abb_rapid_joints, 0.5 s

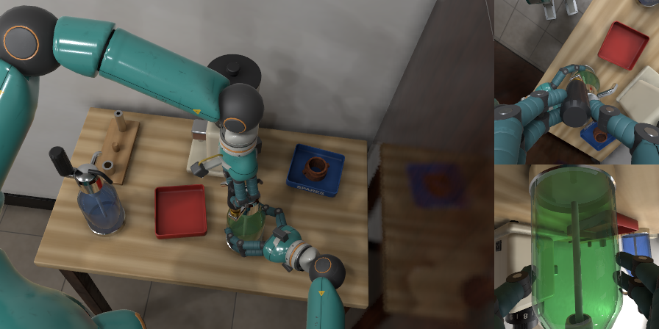R joints 63 27 -50 66 -60 55 11, 514 90 100, -10 92 -38, -99 -11 0, 81, tips 0 -50 146, 12 49 147, -12 47 147. L joints 144 47 -120 92 -44 70 128, 468 81 325, -1 -1 -100, 24 97 -2, 21, tips 0 20 145, 12 -18 146, -12 -18 146. Torso joints 464. Base. Camera 164 -258 1142, 37 38 -85, 76 -64 4
T_ROB_R: MoveAbsJ [63.4,26.9,-50.2,65.7,-60.2,54.7,10.7], vmax, fine, tool0;
T_ROB_R: g_MoveTo 81.3;
T_ROB_R: Set_thumb [0.0,-50.5,145.6];
T_ROB_R: Set_index [11.5,48.8,146.6];
T_ROB_R: Set_middle [-11.5,47.1,146.9];
T_ROB_L: MoveAbsJ [143.7,47.4,-119.6,92.5,-44.1,70.1,128.1], vmax, fine, tool0;
T_ROB_L: g_MoveTo 21.0;
T_ROB_L: Set_thumb [0.0,20.0,144.6];
T_ROB_L: Set_index [11.5,-18.3,146.1];
T_ROB_L: Set_middle [-11.5,-17.9,146.1];
Set_torso [463.7];
Set_base [0.0,0.0,0.0];

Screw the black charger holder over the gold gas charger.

T_ROB_R: MoveAbsJ [63.6,27.1,-50.3,66.0,-60.4,54.6,11.1], vmax, fine, tool0;
T_ROB_R: g_MoveTo 66.6;
T_ROB_R: Set_thumb [0.0,-26.8,143.5];
T_ROB_R: Set_index [11.5,30.7,145.6];
T_ROB_R: Set_middle [-11.5,29.9,145.9];
T_ROB_L: MoveAbsJ [141.4,46.8,-120.7,95.1,-46.6,65.4,129.8], vmax, fine, tool0;
T_ROB_L: g_MoveTo 6.1;
T_ROB_L: Set_thumb [0.0,0.4,136.0];
T_ROB_L: Set_index [11.5,-3.0,140.2];
T_ROB_L: Set_middle [-11.5,-2.0,140.2];
Set_torso [462.3];
